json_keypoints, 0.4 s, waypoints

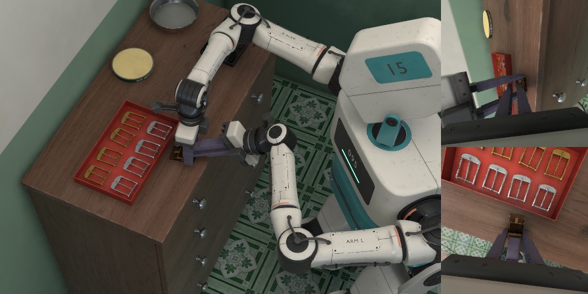R 475 -249 866, 2 -1 -100, -53 -85 0, 40. L 467 -243 890, 74 -46 -50, -42 26 -87, 12. Camera 744 803 2495, -18 -53 -83, -95 31 1
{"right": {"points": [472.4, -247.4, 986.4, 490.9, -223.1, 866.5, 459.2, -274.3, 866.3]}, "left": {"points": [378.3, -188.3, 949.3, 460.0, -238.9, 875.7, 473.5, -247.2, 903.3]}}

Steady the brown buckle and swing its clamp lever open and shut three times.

{"right": {"points": [474.0, -248.5, 980.3, 479.4, -239.6, 860.3, 468.5, -257.4, 860.3]}, "left": {"points": [384.8, -192.0, 922.6, 460.7, -238.8, 840.7, 476.3, -248.6, 867.1]}}
